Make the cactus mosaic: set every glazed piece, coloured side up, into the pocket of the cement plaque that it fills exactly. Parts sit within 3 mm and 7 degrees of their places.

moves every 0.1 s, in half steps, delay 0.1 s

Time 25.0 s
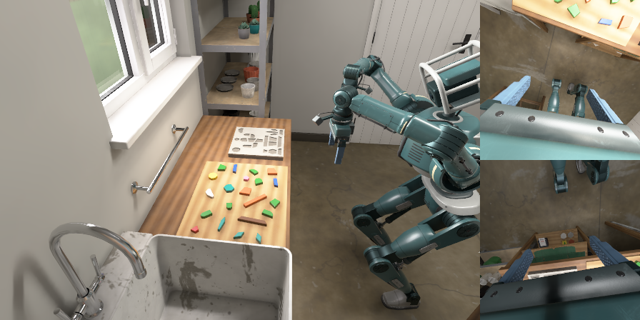C536 R615663559499600501493501400110e659621619 L579651466500600499508501600110e633609418

hold
R500496500 L500496500
R500486500e500486500 L500486500e500486500
R500474500e500472500 L500474500e500472500
R500462500e500462500 L500462500e500462500
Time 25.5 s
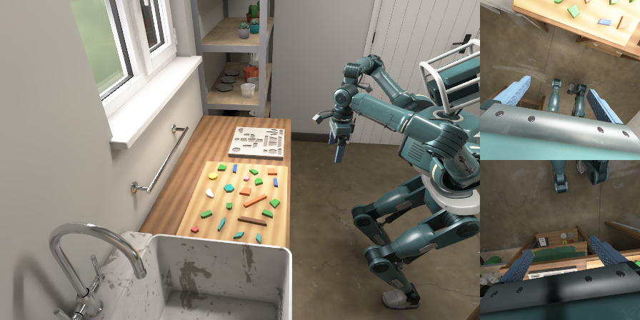C536 R615660559500600501493501400110e659620619 L579649466500600499508501600110e634608418

R500454500e500458498 L500454500e500458502
R500448500e500456498 L500450500e500456502
R500456500e500458500 L500456500e500458500
R500458500e500458500 L500456500e500458500
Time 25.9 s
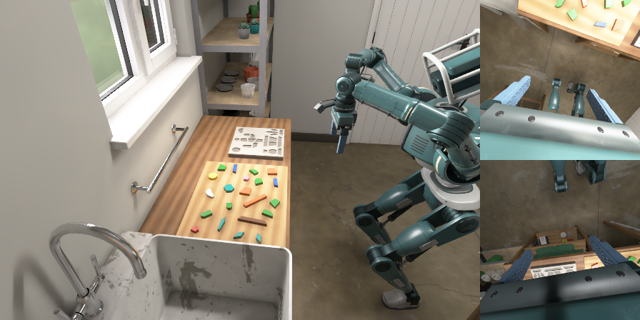C536 R615650559499600500493500400110e659611619 L579639466500600499508501600110e634599418

R500458500e500458500 L500458500e500458500
R500458500e500458500 L500458500e500458500
R500458500e500458500 L500460500e500458500
R500460500e500458500 L500460500e500460500
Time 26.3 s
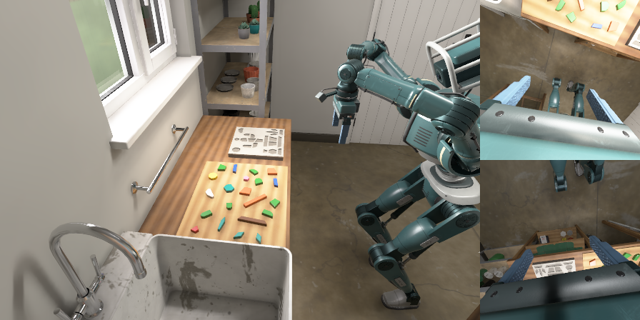C536 R615641559499600501493500400110e659602619 L579629466500600499508501600110e634590418

R500462500e500460500 L500462500e500460500
R500462500e500460500 L500460500e500460500
R500460500e500460500 L500460500e500460500
R500460500e500460500 L500460500e500460500
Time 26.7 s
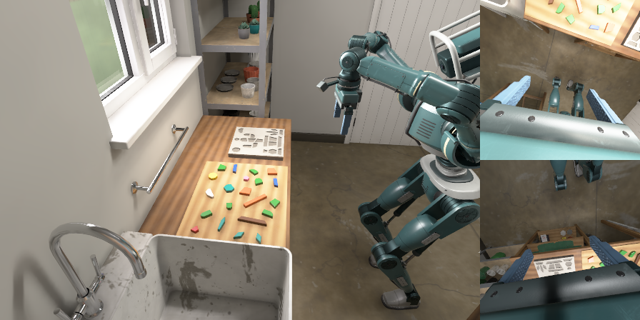C536 R615632559500600501493501400110e659593618 L579620466500600499508501600110e634581418

R500460500e500460500 L500462500e500460500
R500468500e500462502 L500468500e500462498
R500482500e498472502 L500480500e499472496
R500494500
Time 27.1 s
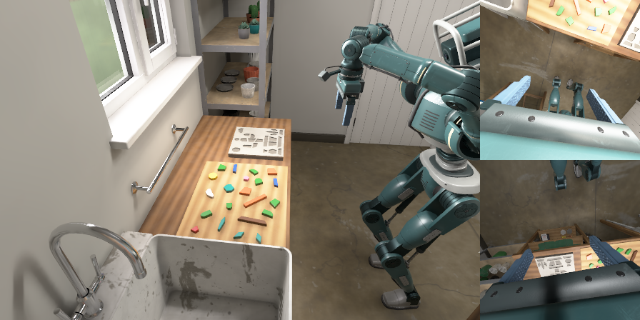C536 R615624559499600501493501400110e659584619 L579613466500600499508501600110e634572418

hold
hold
hold
hold
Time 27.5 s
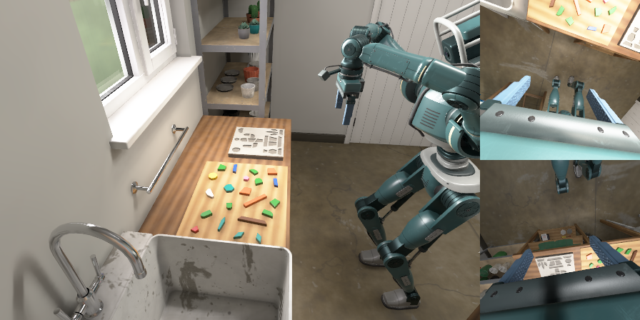C536 R615624559500600501493501400110e659583619 L579613466500600499508501600110e633571418

B501500501
B507500507
B518501517
B530503527
B540504537
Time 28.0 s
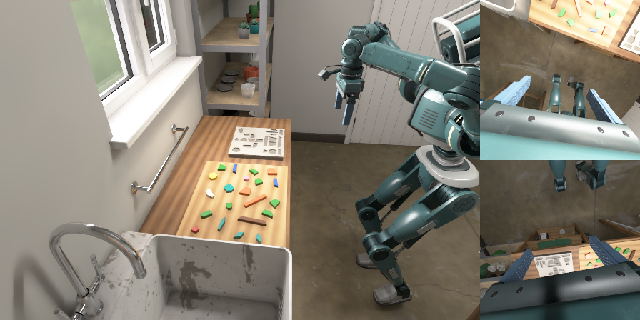C536 R611624558499600500495500400110e653583618 L577612464500600499506501600110e632571416

B548505545
B555506552
B560506556
B565507560
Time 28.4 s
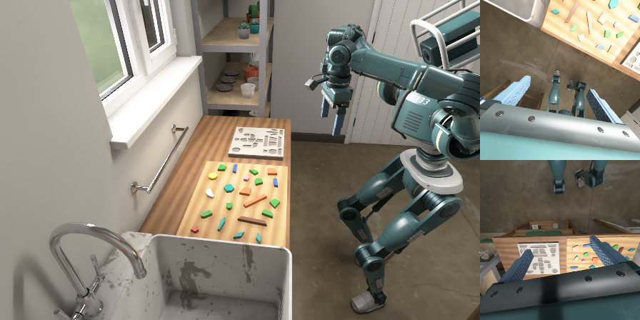C536 R584624544499600500508500400110e619583609 L563612447500600499493501600110e624571407

B566507562
B565508561
B562507559
B558506554
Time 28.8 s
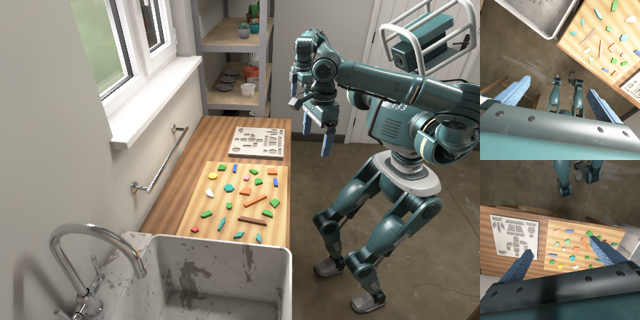C536 R550624519499600500527501404110e572583590 L546613420501600500474501597110e614571392

B552506549
B544505542
B535503533
B525502523
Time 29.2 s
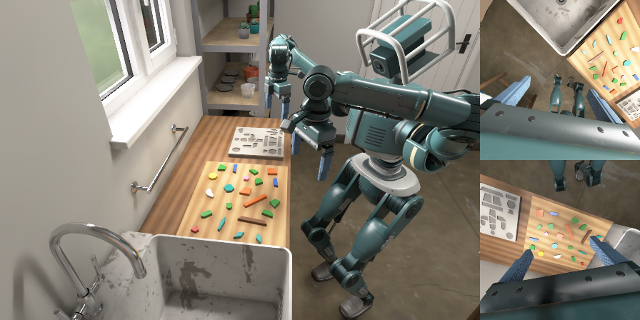C536 R526624495500600500541501409110e537583568 L537613395501600500460500592110e609571378

B514501513
hold
hold
hold
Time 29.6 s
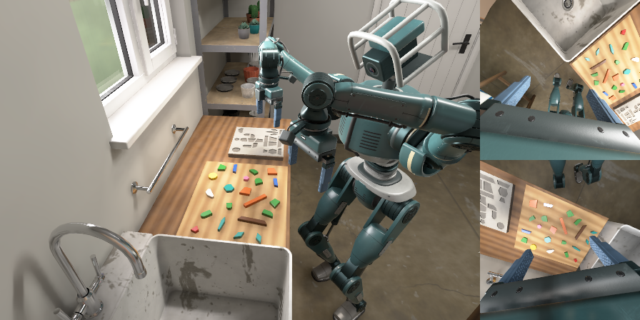C536 R519624486499600501545501411110e527583560 L535613388501600500456500590110e608571374

hold
hold
E494502
E472509
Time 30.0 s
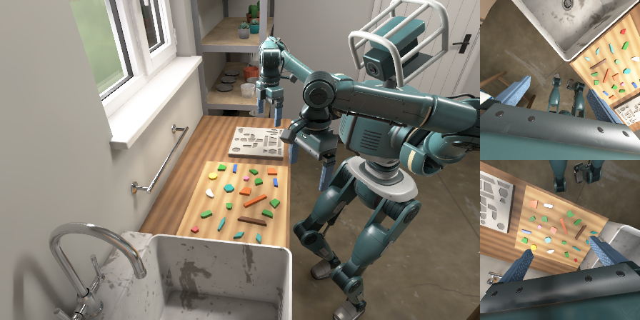C536 R520624487499600500545501411110e527583561 L536612388501600500456501590110e608571374

E440519
E407530
E382538
E371541
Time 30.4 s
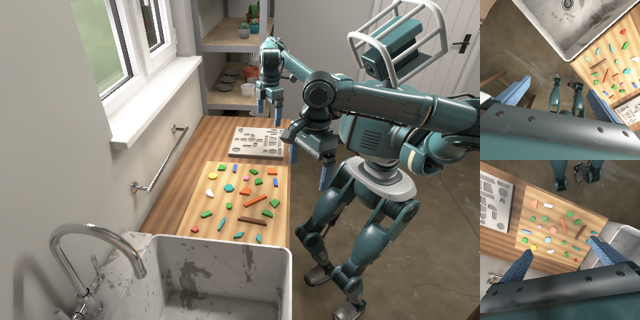C536 R520624487499600500545501411110e527583561 L536612388501600500456501590110e608571374

E376539
E398532
E432522
hold
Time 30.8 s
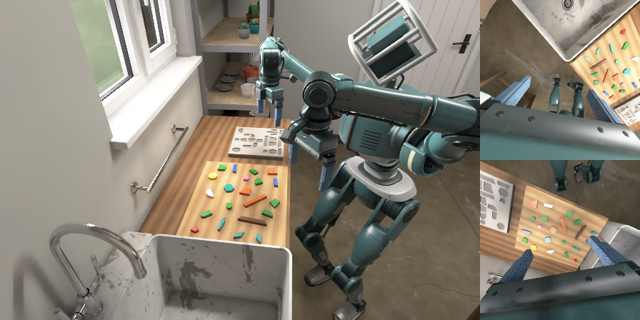C536 R520624487499600500545501411110e527583560 L536612388501600500456501590110e608571374

hold
hold
hold
hold
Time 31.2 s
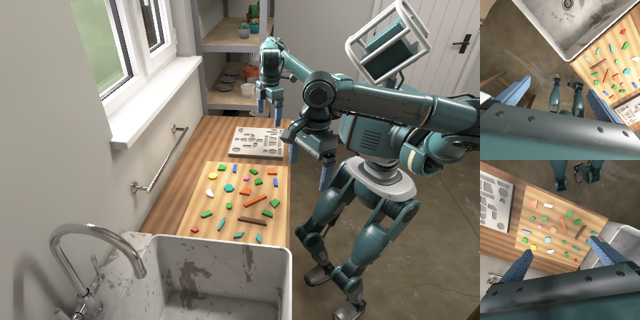C536 R520624487499600500545501411110e527583560 L536612388501600500456501590110e608571374

hold
R496516493500504500460 L521500498
R493534486500508500460 L547500497
R491552478500514500460 L573498495
R487568469500518500460 L591498495
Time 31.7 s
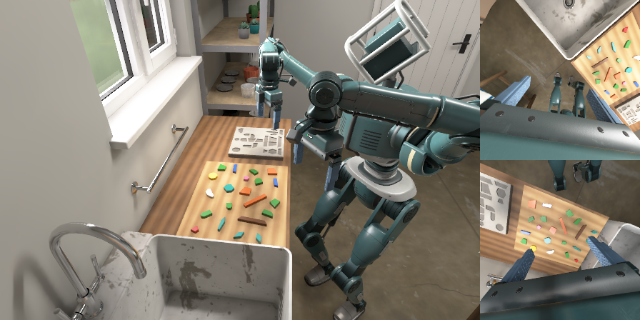C536 R519627486499600500543500410105e526583559 L539613388501600500456501590110e612571372

R483586461500522500460e478514464 L593500494e583508470
R481596456500526500460e474516457 L583500492e576508478
R479602457500526500460e472522452 L563500496
R478602455500526500466e472526449 L541500497
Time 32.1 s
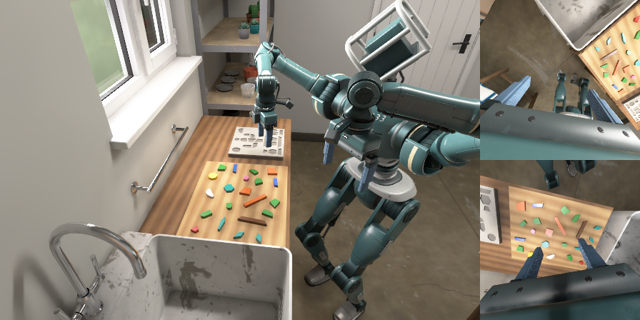C536 R515645477500600501527501404065e521587552 L560612387500600500456500590110e630573365

R478602455498526501500e473530446 L520500499
R478602455498528501500e474536444
R478600455500528500500e475540441
R478602455500526500500e479544439
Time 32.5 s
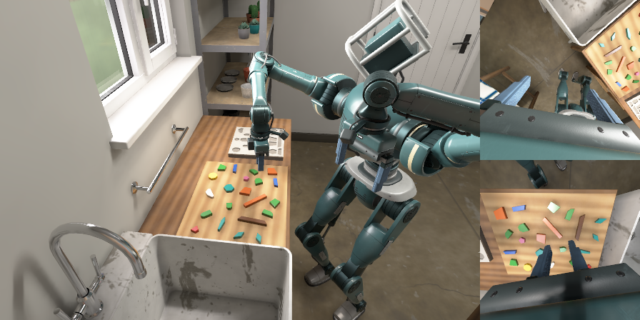C536 R511668467500600501507501400030e515593540 L565612386500600500456500590110e634574364

R479602457498526501500
R479600457498526501500
R480590461498524501500
R482580464498522501500
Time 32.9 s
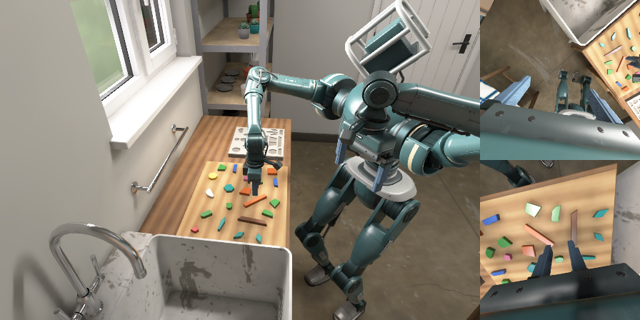C536 R506690458501600500487501401031e511604526 L565612386501600500456501590110e634574364

R486562471501516502500
R489546478501512502500
R493528486498508501500
R495516494498504501500
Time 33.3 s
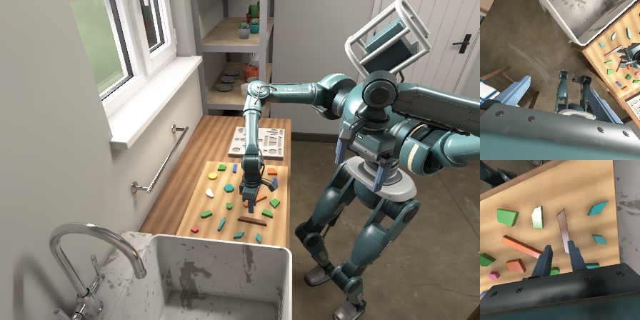C536 R503704451500600501474501403031e510614517 L565612386501600500456501590110e634574364

R496508497500502500500
hold
hold
hold
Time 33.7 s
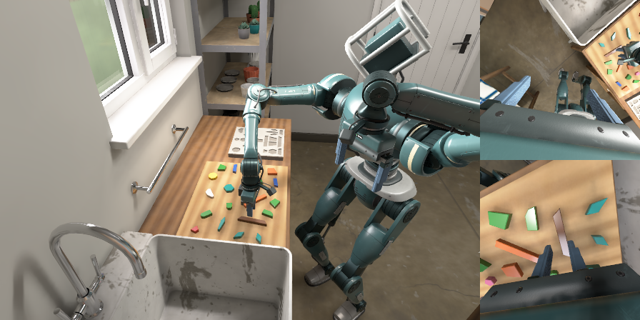C536 R502707450500600500472500404031e510616516 L565612386501600500456501590110e634574364

R500500500
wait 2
R503496496
R504492494
R505500493
R505512493
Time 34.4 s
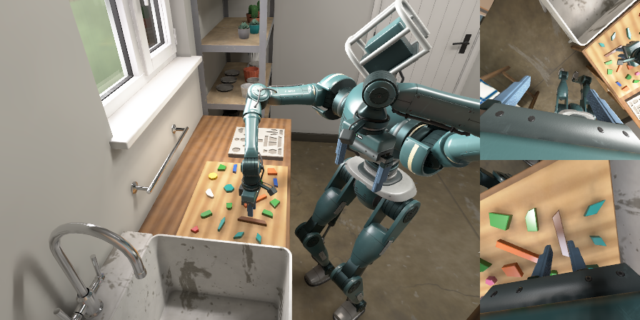C536 R503706449500600500472500404031e510615515 L565612386501600500456501590110e634574364

R504516494
R501514497
R499508498e502496495
R500504500e501498493
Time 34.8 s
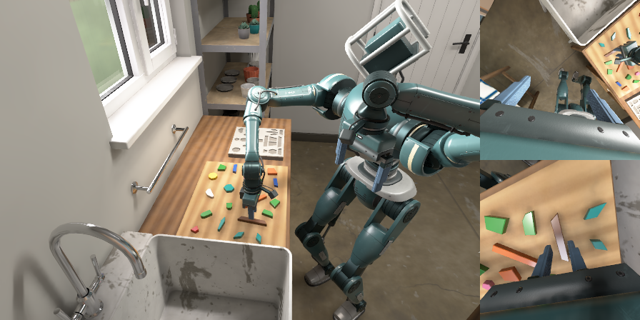C536 R504709448500600500472500404031e511617513 L565612386501600500456501590110e634574364

hold
hold
R500500500
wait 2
R500506500
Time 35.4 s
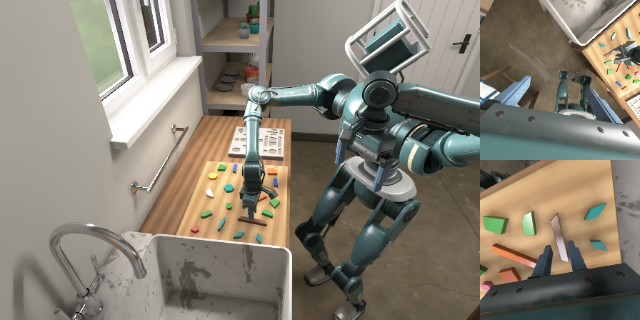C536 R503709448500600500472500404031e511617513 L565612386501600500456501590110e634574364

R502514499
R502520499
R500524500
R500524500
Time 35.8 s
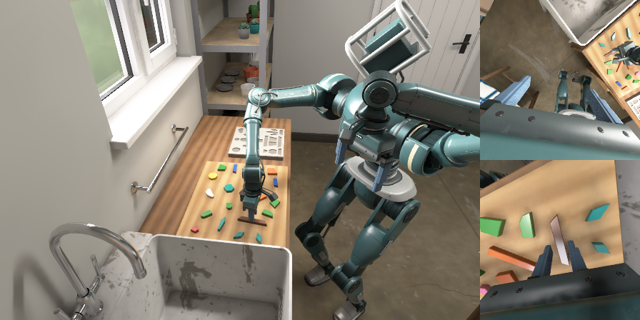C536 R504712448500600500472500404031e511618512 L565612386501600500456501590110e634574364

R500522500
R500514500
R500508500
R500504500
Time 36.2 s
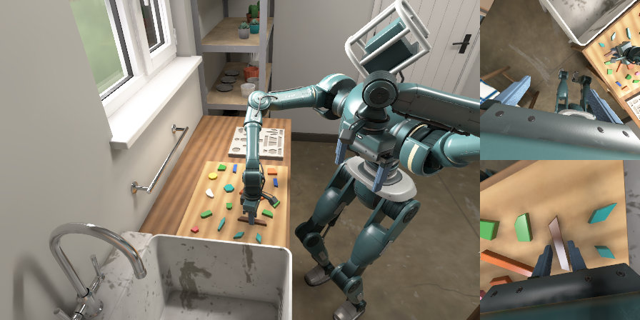C536 R504716448500600500472500404031e511621511 L565612386501600500456501590110e634574364

hold
hold
hold
R500500500500500500470
hold
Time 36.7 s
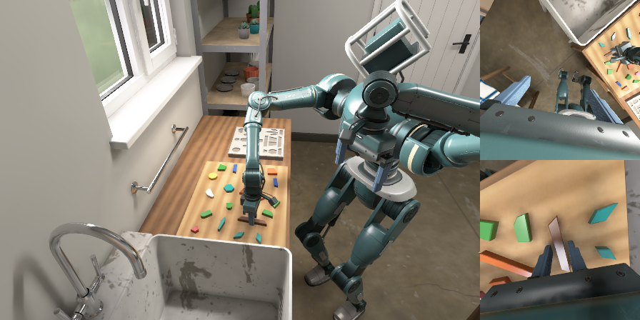C536 R504717448500600500472500404030e511622511 L565612386501600500456501590110e634574364

hold
hold
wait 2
R500494500
R500482500
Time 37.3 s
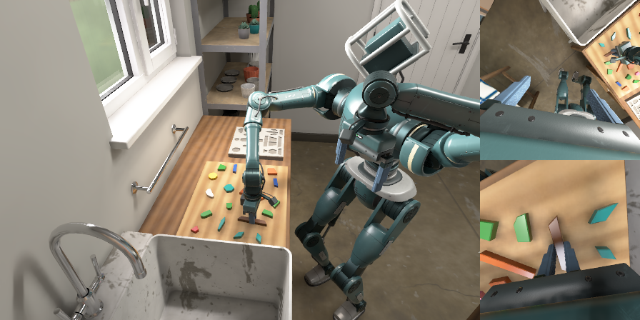C536 R504717448500600500472500404017e511622511 L565612386501600500456501590110e634574364

R499468503500502500500
R499460512500504500500
R499458525500508500500
R500460540500512500500
